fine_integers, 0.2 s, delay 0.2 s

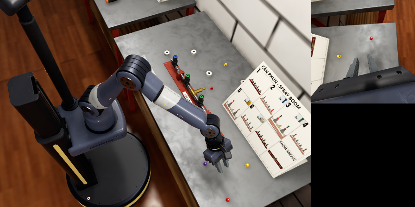R 450 -478 103, 15 -50 -85, -95 -30 0, 28. Base. Camera 57 -695 1130, 22 50 -84, 92 -40 0
45015,-47802,10309,22146,-16304,6205,2788,0,0,0

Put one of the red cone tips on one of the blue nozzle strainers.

43031,-56524,7234,20885,-17286,6134,2789,8,-17,-4
